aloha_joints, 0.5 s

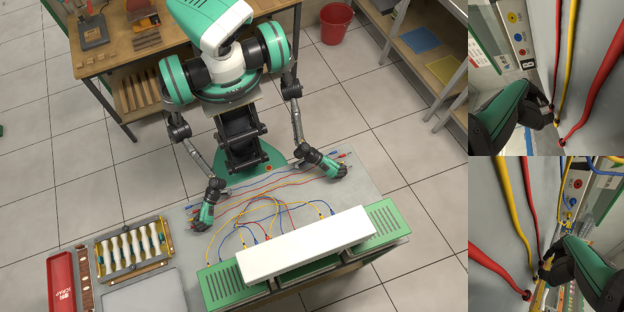R joints 3 13 -15 98 -48 -71 6, 473 -353 15, -2 -84 -54, 100 -3 1, 9, tips 15 30 124, 16 64 125, 7 44 74, -10 40 66, -22 39 59. L joints 2 14 -16 99 -48 -70 7, 471 354 17, 0 85 -53, -100 -1 -2, 9, tips 15 -29 124, 15 -64 125, 7 -44 74, -10 -40 66, -21 -39 60. Torso joints 335. Base. Camera 927 -149 1370, -46 4 -88, 33 94 -12
[0.039, 0.253, -0.272, 1.726, -0.846, -1.228, 0.118, 0.10, 0.015, -0.029, 0.124, 0.015, -0.064, 0.125, 0.007, -0.044, 0.074, -0.010, -0.040, 0.066, -0.021, -0.039, 0.060, 0.057, 0.236, -0.267, 1.708, -0.839, -1.239, 0.105, 0.09, 0.015, 0.030, 0.124, 0.016, 0.064, 0.125, 0.007, 0.044, 0.074, -0.010, 0.040, 0.066, -0.022, 0.039, 0.059, 0.335, 0.000, 0.000, 0.000]

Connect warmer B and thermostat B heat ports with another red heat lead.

[0.046, 0.249, -0.275, 1.691, -0.854, -1.210, 0.141, 0.08, 0.016, -0.031, 0.124, 0.015, -0.064, 0.125, 0.007, -0.043, 0.073, -0.010, -0.040, 0.066, -0.021, -0.039, 0.060, 0.061, 0.233, -0.267, 1.685, -0.836, -1.224, 0.115, 0.02, 0.016, 0.037, 0.122, 0.017, 0.057, 0.123, 0.007, 0.044, 0.072, -0.010, 0.040, 0.064, -0.021, 0.040, 0.058, 0.335, 0.000, 0.000, 0.000]
